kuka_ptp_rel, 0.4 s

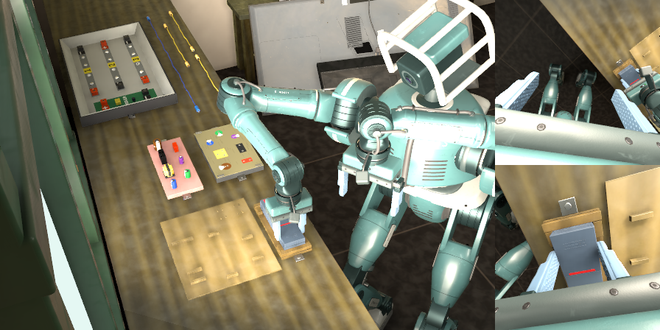R joints 113 55 -112 123 -81 81 10, 373 -213 39, 0 0 -100, 82 -57 0, 57. L joints 140 10 -108 75 138 -98 60, 416 19 302, 0 0 -100, 0 -100 0, 110. Torso joints 253. Base. Camera 1337 416 1241, -60 -47 -64, -57 82 -6

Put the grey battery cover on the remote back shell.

R: PTP_REL {A1 -1.83, A2 0.00, A3 -0.85, A4 -0.15, A5 -1.98, A6 -1.45, A7 0.02}
R: GRIP(43.6)
L: PTP_REL {A1 -0.23, A2 -0.31, A3 -0.07, A4 -0.56, A5 -0.04, A6 -0.16, A7 -0.22}
